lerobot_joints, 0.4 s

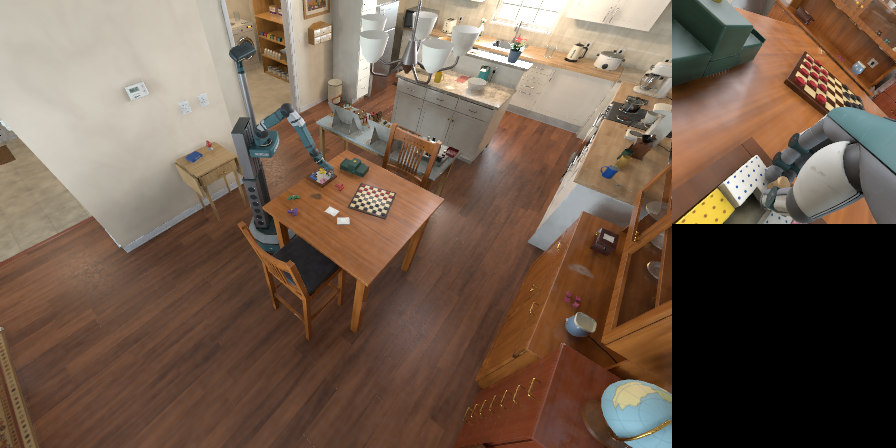R joints 19 43 111 -14 6, 611 -174 40, 8 4 -100, 91 -41 6, 8, tips 15 34 125, 23 54 125, 7 59 126. Torso joints 831. Base. Camera 741 -1996 1535, -3 65 -76, 100 5 1
{"j1.pos": 19.3, "j2.pos": 42.5, "j3.pos": 110.8, "j4.pos": -14.1, "j5.pos": 5.9, "grip.pos": 8, "thumb_x.pos": 14.5, "thumb_y.pos": 34.0, "thumb_z.pos": 124.8, "index_x.pos": 23.2, "index_y.pos": 54.2, "index_z.pos": 124.7, "middle_x.pos": 6.7, "middle_y.pos": 58.8, "middle_z.pos": 125.5, "t1.pos": 831.1, "forward.pos": 0.0, "left.pos": 0.0, "turn_left.pos": 0.0}

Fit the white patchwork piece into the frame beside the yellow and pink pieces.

{"j1.pos": 19.3, "j2.pos": 42.7, "j3.pos": 110.8, "j4.pos": -14.1, "j5.pos": 5.8, "grip.pos": 27, "thumb_x.pos": 15.0, "thumb_y.pos": 27.5, "thumb_z.pos": 124.5, "index_x.pos": 24.0, "index_y.pos": 67.9, "index_z.pos": 125.5, "middle_x.pos": 6.2, "middle_y.pos": 67.1, "middle_z.pos": 125.5, "t1.pos": 831.0, "forward.pos": 0.0, "left.pos": 0.0, "turn_left.pos": 0.0}
